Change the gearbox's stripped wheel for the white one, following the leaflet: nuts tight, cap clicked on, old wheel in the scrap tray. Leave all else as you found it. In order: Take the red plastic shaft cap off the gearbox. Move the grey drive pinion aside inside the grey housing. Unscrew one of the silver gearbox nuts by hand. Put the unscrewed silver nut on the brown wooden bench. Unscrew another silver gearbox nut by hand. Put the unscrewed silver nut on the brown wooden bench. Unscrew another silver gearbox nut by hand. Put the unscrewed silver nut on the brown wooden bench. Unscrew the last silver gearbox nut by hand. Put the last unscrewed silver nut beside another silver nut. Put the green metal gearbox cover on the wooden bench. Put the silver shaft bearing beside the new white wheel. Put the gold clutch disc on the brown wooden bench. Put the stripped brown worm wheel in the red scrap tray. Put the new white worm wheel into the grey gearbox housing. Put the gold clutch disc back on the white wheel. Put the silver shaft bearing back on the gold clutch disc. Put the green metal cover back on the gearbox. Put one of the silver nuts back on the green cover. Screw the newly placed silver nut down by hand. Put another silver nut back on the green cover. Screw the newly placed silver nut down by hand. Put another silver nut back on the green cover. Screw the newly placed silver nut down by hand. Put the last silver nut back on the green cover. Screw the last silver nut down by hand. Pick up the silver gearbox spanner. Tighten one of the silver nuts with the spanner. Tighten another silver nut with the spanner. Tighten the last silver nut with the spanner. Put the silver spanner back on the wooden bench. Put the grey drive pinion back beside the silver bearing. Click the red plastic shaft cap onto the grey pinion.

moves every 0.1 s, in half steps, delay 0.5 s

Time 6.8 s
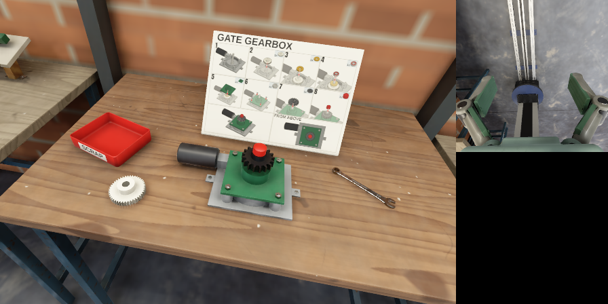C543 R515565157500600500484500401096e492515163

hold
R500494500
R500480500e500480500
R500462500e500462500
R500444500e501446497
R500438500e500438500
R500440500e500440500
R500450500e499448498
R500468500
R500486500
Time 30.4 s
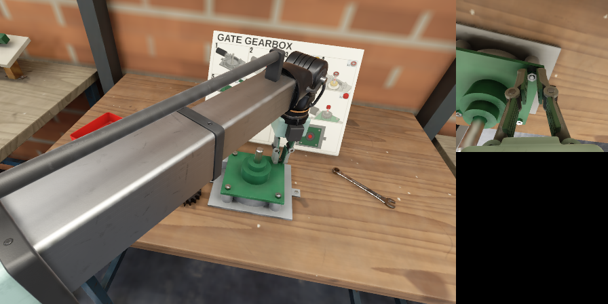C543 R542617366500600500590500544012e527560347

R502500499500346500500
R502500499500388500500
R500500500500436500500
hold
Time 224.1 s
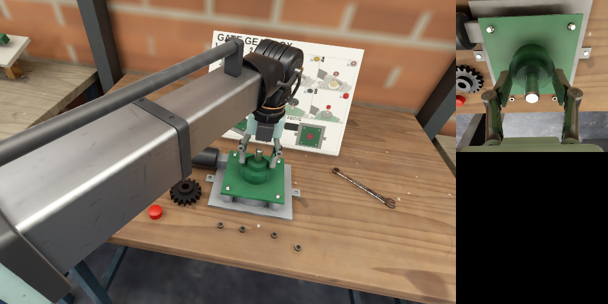C543 R526605354500600500599500486058e511548334

R557538392500420500500
R561552385500408500500
R561562385500400500500
R561570387499398498500
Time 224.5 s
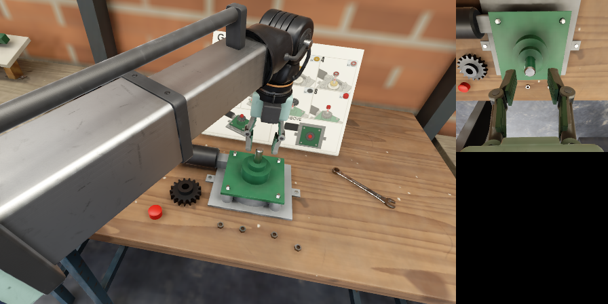C543 R528595350500600500600500493024e513541329

R558580394499402498500
R553584405499410498500
R539582427499428498500
R526570453499448498500
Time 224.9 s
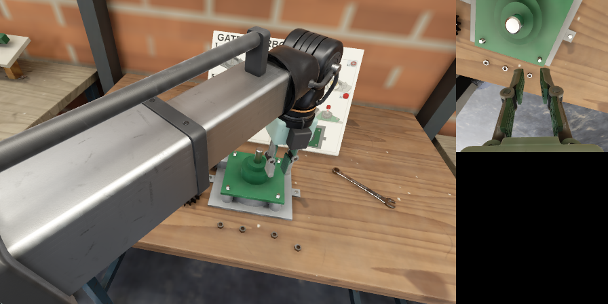C543 R536601334500600501594500535023e520547313

R512546475500470500500
R505524489
hold
hold
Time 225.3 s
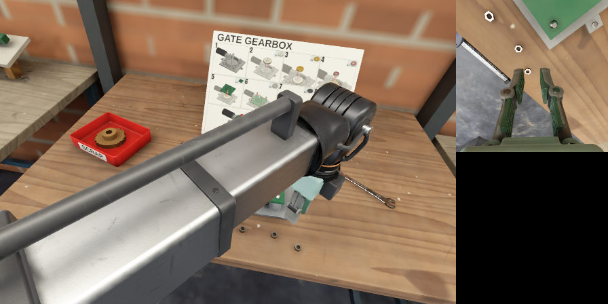C543 R545614317500600500563500578023e527558300

hold
R500514500
R500528500
R500538500
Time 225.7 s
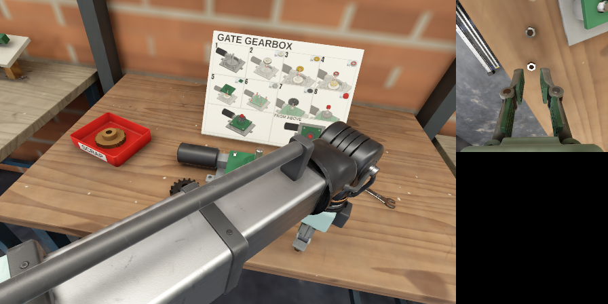C543 R547621312500600500548500588023e528563297

R500540500
R500530500
R500520500
R500512500
hold
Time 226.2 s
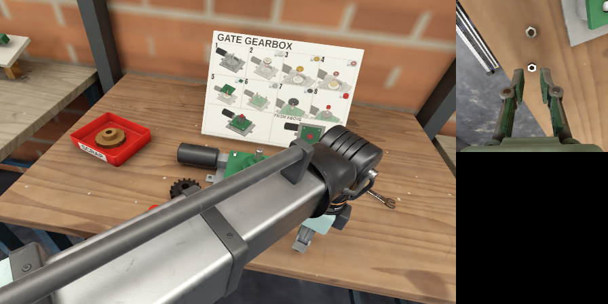C543 R548625312500600500548500588023e528566297

hold
R500500500500500500477
R500500500
hold
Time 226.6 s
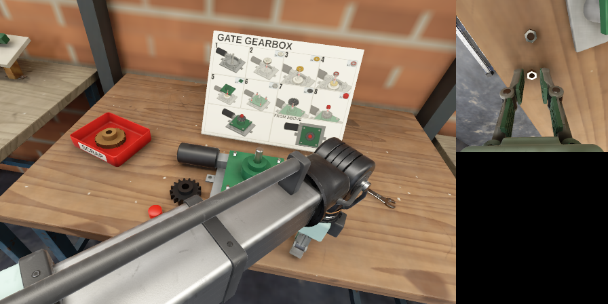C543 R548629312500600500548500588023e528569297

hold
hold
hold
R500498500
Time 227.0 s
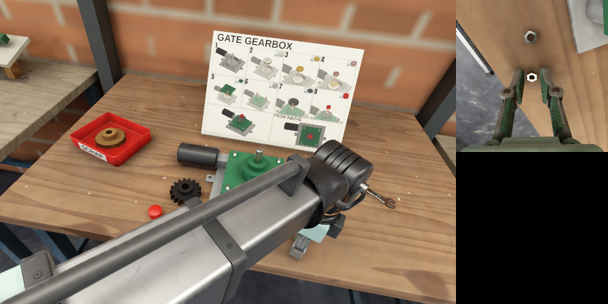C543 R548629312500600500548500588022e528570297

R500488500
R499476503
R497460514500498500500
R497450534500494500500
R494438565500488500500
R490432595500482500500
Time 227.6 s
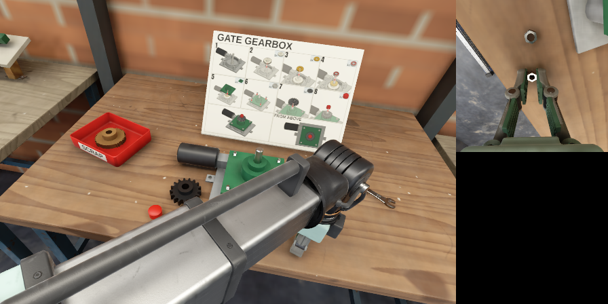C543 R548628312500600500548500588012e528569297

R487434618500476500500
R485442632500472500500
R486456641500470500500
R484470645500470500500
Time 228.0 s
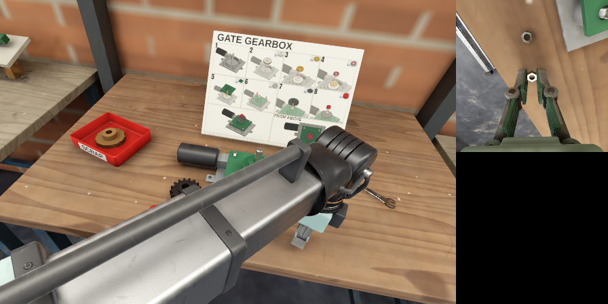C543 R547621317500600500546500589012e528563301

R485488647500472500500
R485502640500474500500
R487514618500480500500
R489520590503486501500
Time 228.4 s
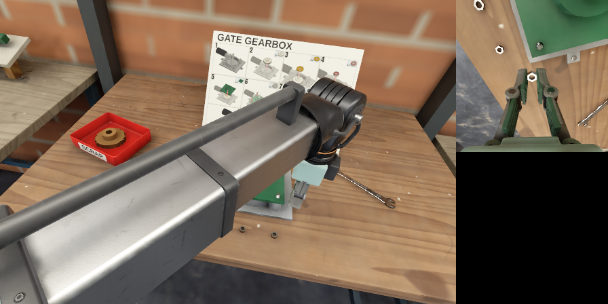C543 R545611339500600500531500595012e527555319

R493516553503492501500
hold
R498504508500498500500
hold
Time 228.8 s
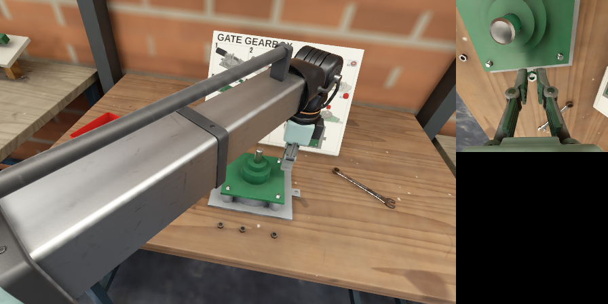C543 R543611359500600499518501598012e527554340

hold
hold
R500508500
R500516500
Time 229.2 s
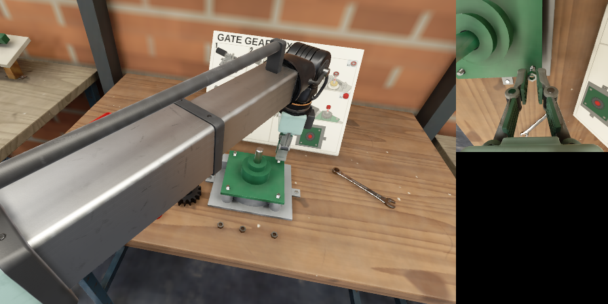C543 R542613366500600500515500599012e527556346

R502520499
R502518499500508500500
R502512499500546500500
R500506500500592500500
R500502500500626500500
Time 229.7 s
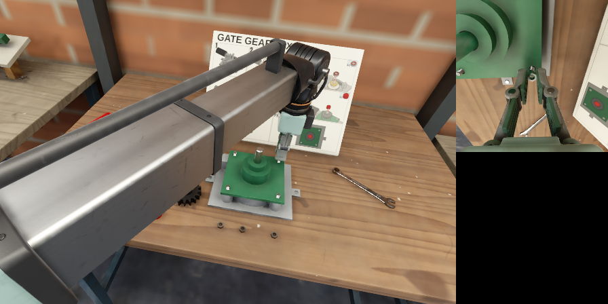C543 R542614366500600500515500599012e527557347

R500502500500644500500
R500502500500648500500
R500502500500652500500
R500502500500652500500
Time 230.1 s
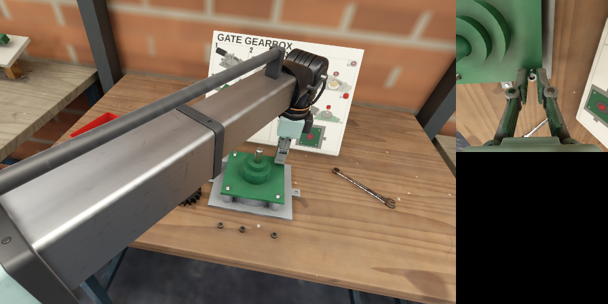C543 R542616366500600500534500594012e527559346

R500502500500652500500
R500502500500652500500
R500502500500652500500
R500502500500652500500
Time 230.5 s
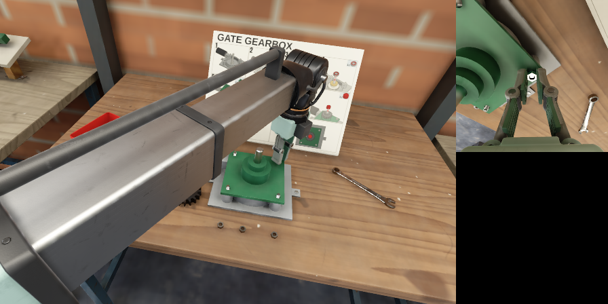C543 R542616366500600500586500550012e527559346

R500502500500652500500
R500500500500652500500
R500500500500652500500
R500500500500650500500
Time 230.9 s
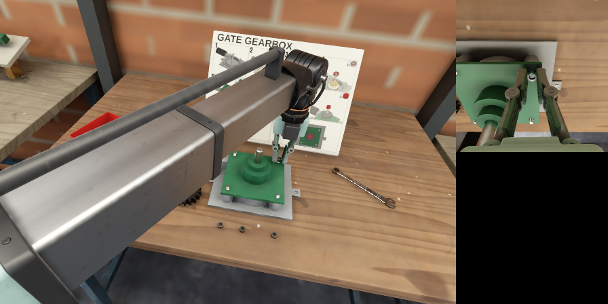C543 R542616366500600500591500459012e527559346

R500500500500650500500
R500500500500652500500
R500500500500652500500
R500500500500652500500
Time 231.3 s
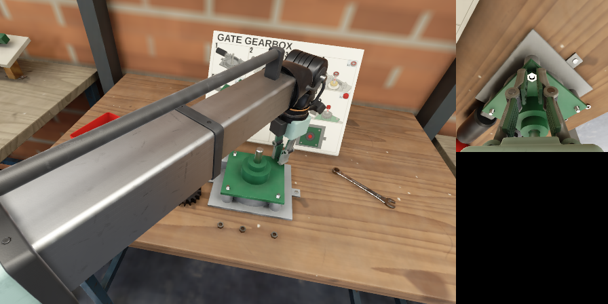C543 R542616366500600500531500405012e527559346

R500500500500652500500
R500500500502652499500
R500500500502652499500
R500500500502652499500
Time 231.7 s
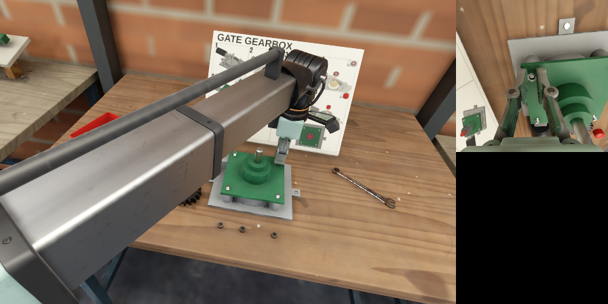C543 R542616366500600500450500413012e527559347

R500500500500644500500
R500500500500604500500
R500500500500560500500
hold
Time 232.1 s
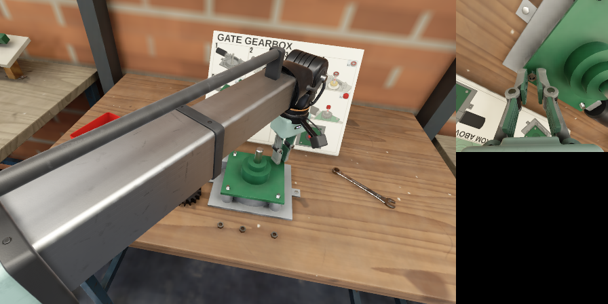C543 R542616366500600500402500479012e527559346

hold
hold
hold
R500500500500500500510
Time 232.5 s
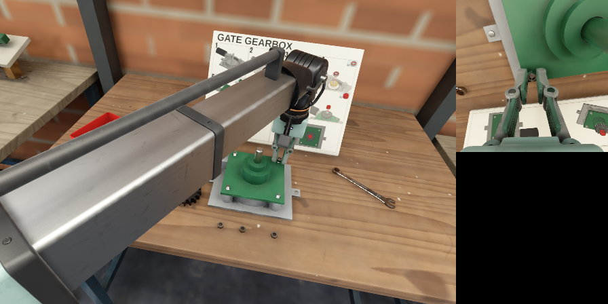C543 R542616366500600500408500539012e527559346

R500500500500500500509
hold
hold
R500500500500474500500
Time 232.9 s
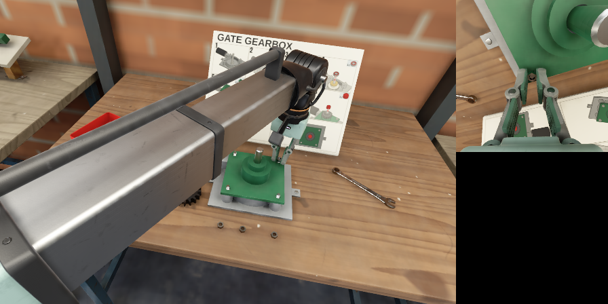C543 R542616366500600500410500545012e527559346

R500500500500428500500
R500500500500384500500
R500500500500358500500
R500500500500348500500
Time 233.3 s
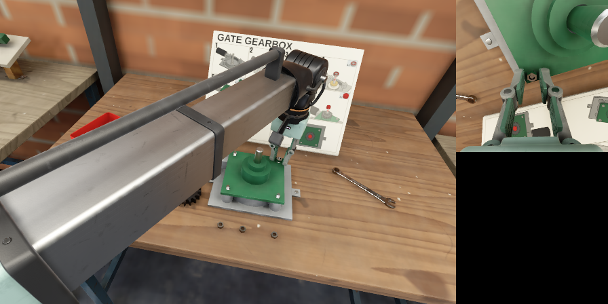C543 R542616366500600500410500545022e527559346

R500500500500344500500
R500500500500342500500
R500500500500342500500
R500500500500342500500
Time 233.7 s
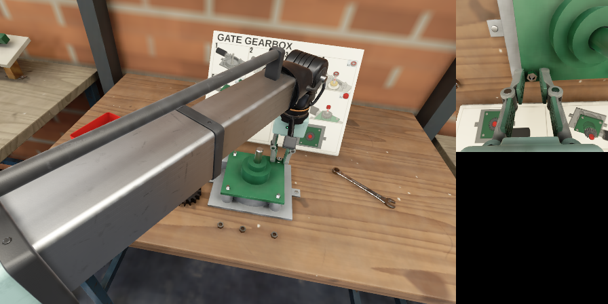C543 R542616366500600500401500486022e527559346

R500500500500342500500
R500500500500342500500
R500500500500342500500
R500500500500342500500
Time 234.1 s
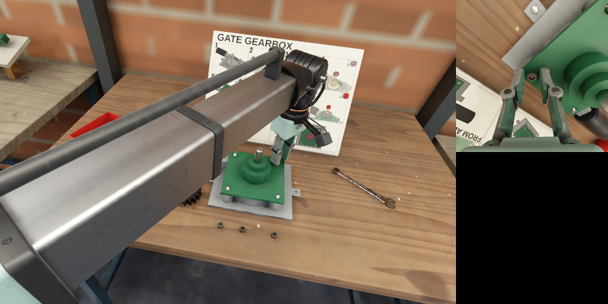C543 R542616366500600500438500421022e527559346

R500500500500342500500
R500500500500342500500
R500500500500342500500
R500500500500342500500
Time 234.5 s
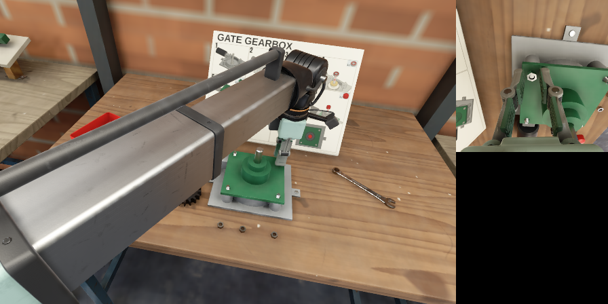C543 R542616366500600500520500402022e527559346

R500500500500342500500
R500500500500342500500
R500500500500342500500
R500500500500342500500
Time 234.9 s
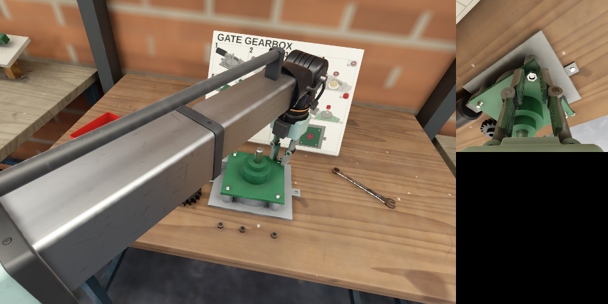C543 R542616366500600500593500462022e527559346

R500500500500342500500
R500500500500342500500
R500500500500342500500
R500500500502366499479
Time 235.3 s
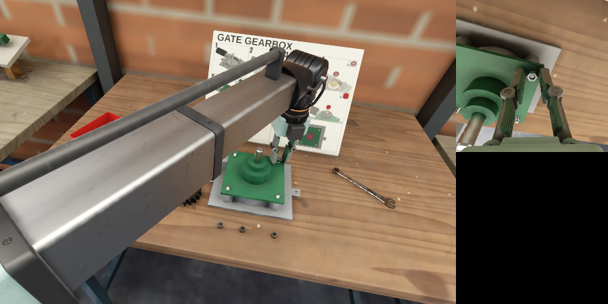C543 R542616366500600500593500537022e527559346

R500500500502414499500
R500500500500458500500
hold
hold
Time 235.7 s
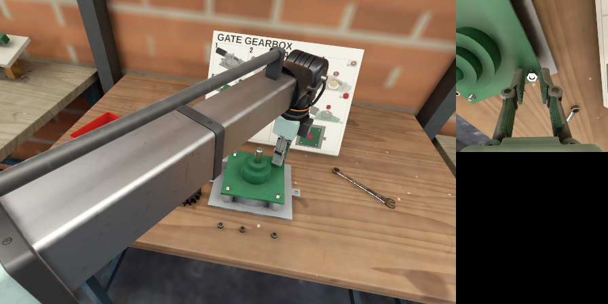C543 R542616366500600500521500598022e527559347

hold
R500500500500526500500
R500500500500572500500
R500500500500616500500
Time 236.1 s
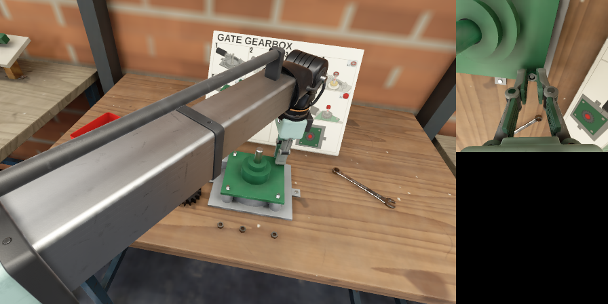C543 R542616366500600500494500600013e527559346

R500500500500642500500
R500500500500652500500
R500500500500656500500
R500500500500658500500
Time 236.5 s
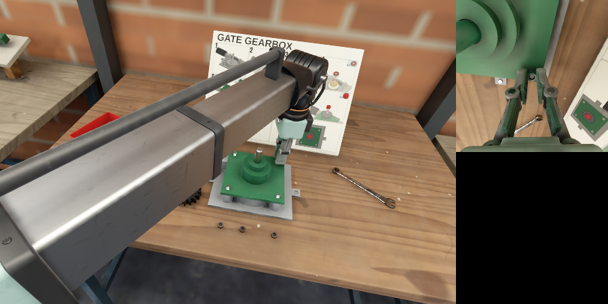C543 R542616366500600500515500599012e527559346

R500500500500658500500
R500500500500658500500
R500500500500658500500
R500500500500658500500
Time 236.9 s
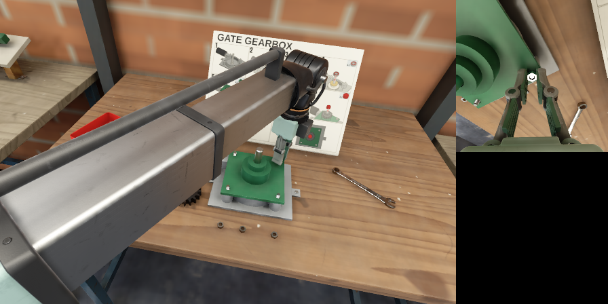C543 R542616366500600500576500565012e527559346

R500500500500658500500
R500500500500658500500
R500500500500658500500
R500500500500658500500
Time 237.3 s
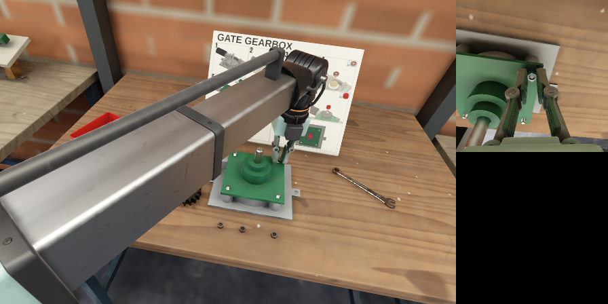C543 R542616366500600500596500472012e527559346

R500500500500658500500
R500500500500658500500
R500500500500658500500
R500500500500658500500
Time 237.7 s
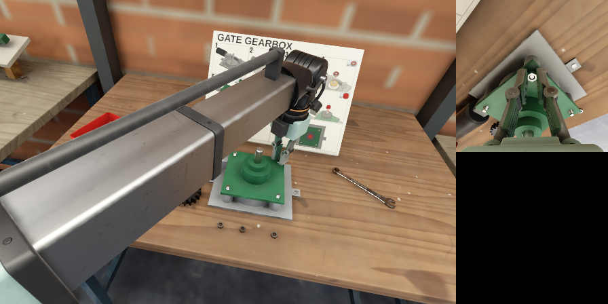C543 R542616366500600500550500414012e527559346

R500500500500660500500
R500500500500660500500
R500500500500658500500
R500500500500658500500
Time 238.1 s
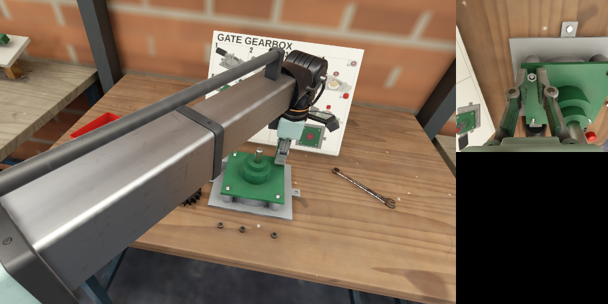C543 R542617366500600500466500406012e527559346

R500500500500658500500
R500500500500632500500
R500500500500586500500
R500500500500542500510
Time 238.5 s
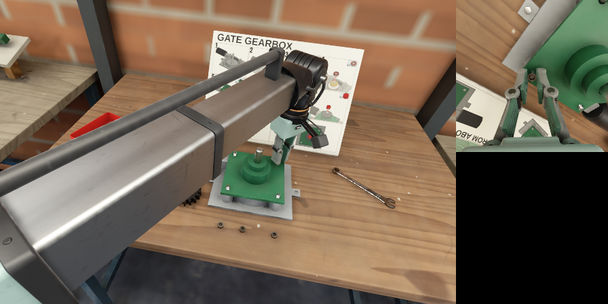C543 R542617366500600500406500466012e527559347

R500500500500516500509
hold
hold
R500500500500474500500
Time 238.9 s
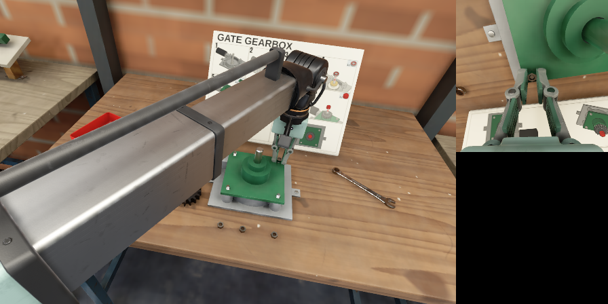C543 R542617366500600500409500541012e527559347

R500500500500426500500
R500500500500382500500
R500500500500356500500
R500500500500348500500
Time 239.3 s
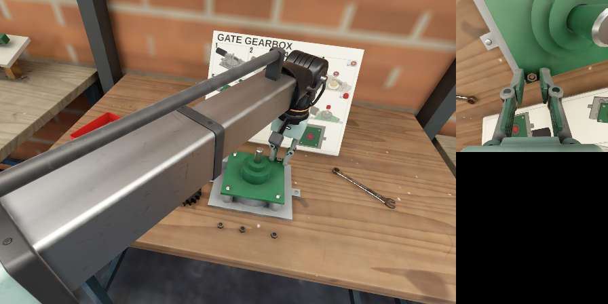C543 R542617366500600500411500545022e527559347

R500500500500344500500
R500500500500342500500
R500500500500342500500
R500500500500342500500
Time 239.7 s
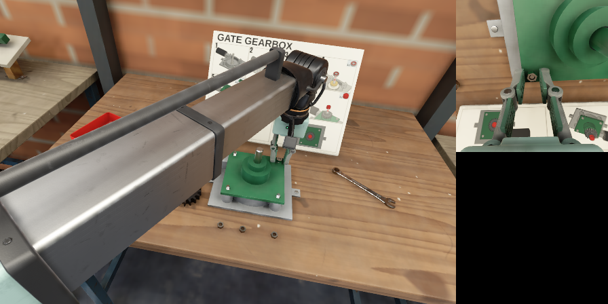C543 R542617366500600500401500485022e527559347

R500500500500342500500
R500500500500342500500
R500500500500342500500
R500500500500342500500
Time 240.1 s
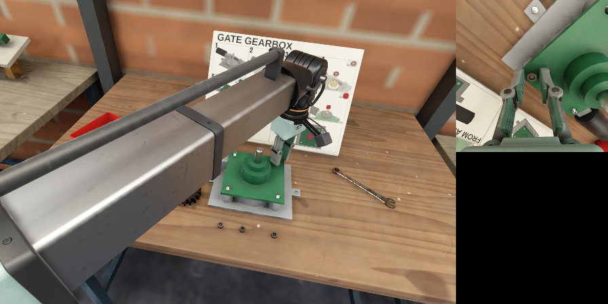C543 R542617366500600500447500415022e527559347

R500500500500342500500
R500500500500342500500
R500500500498342501500
R500500500500342500500
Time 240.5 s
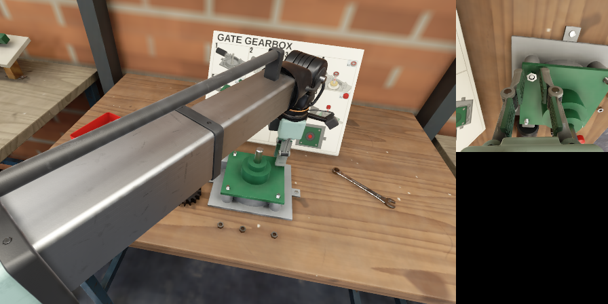C543 R542617366500600500521500402022e526559346

R500500500500342500500
R500500500500342500500
R500500500500342500500
R500500500500342500500
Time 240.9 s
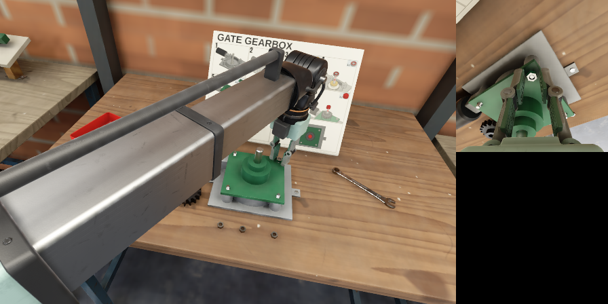C543 R542617366500600500588500453022e527559346

R500500500500342500500
R500500500500342500500
R500500500500342500500
R500500500500368500500
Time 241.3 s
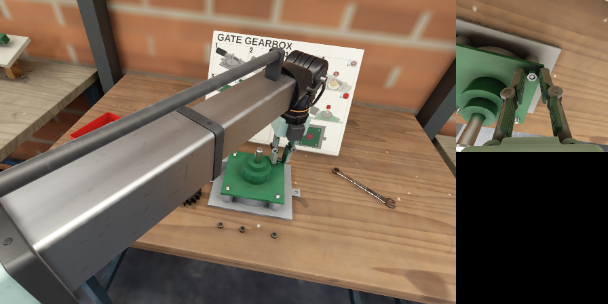C543 R542617366500600500593500537022e527559346

R500500500500414500500
hold
hold
hold
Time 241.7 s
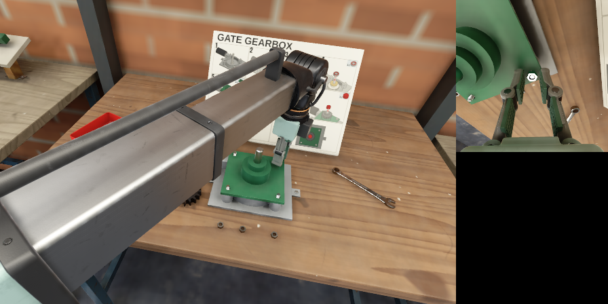C543 R542617366500600500521500598022e527559346

hold
R500500500500500500479
hold
hold
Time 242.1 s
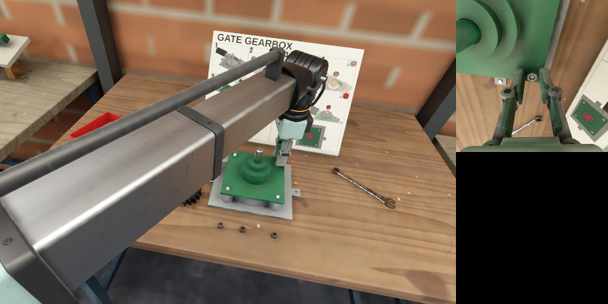C543 R542617366500600500494500600022e527559346

hold
hold
hold
R500500500500508500500
R500500500500548500500
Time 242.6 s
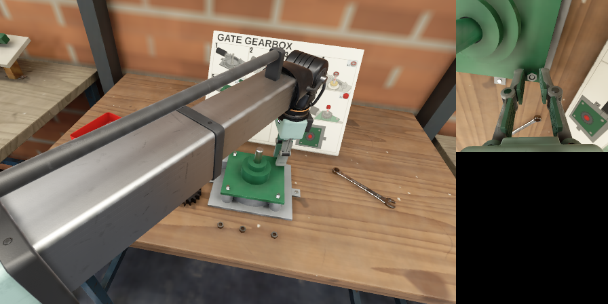C543 R542617366500600500494500600013e527559347

R500500500500596500500
R500500500500632500500
R500500500500648500500
R500500500500654500500
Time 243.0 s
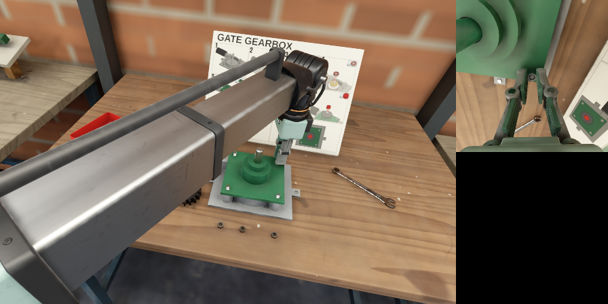C543 R542617366500600500495500600012e527559347

R500500500500658500500
R500500500500658500500
R500500500500658500500
R500500500500658500500
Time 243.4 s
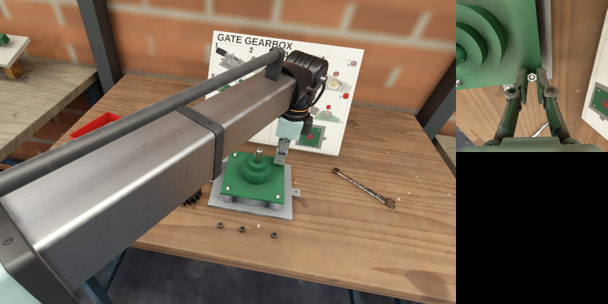C543 R542617366500600500543500590012e527559346

R500500500500658500500
R500500500500658500500
R500500500500658500500
R500500500500658500500
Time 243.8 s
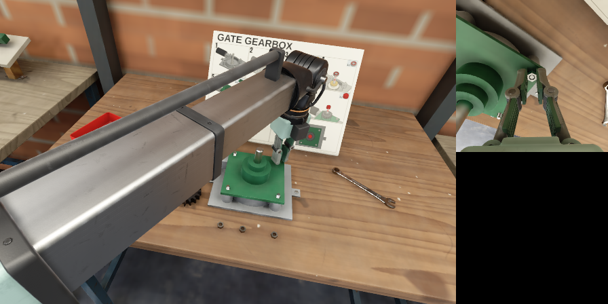C543 R542617366500600500599500515012e527559346

R500500500500658500500
R500500500500658500500
R500500500500658500500
R500500500500658500500
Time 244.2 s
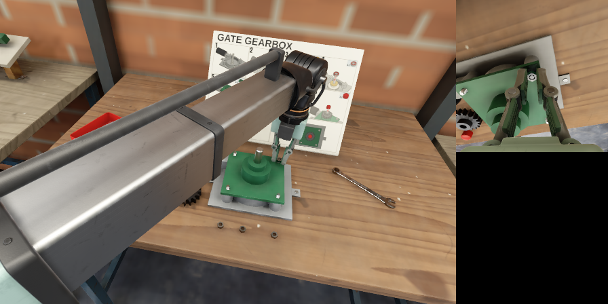C543 R542617366500600500575500434012e527559346

R500500500500658500500
R500500500500658500500
R500500500500658500500
R500500500500658500500
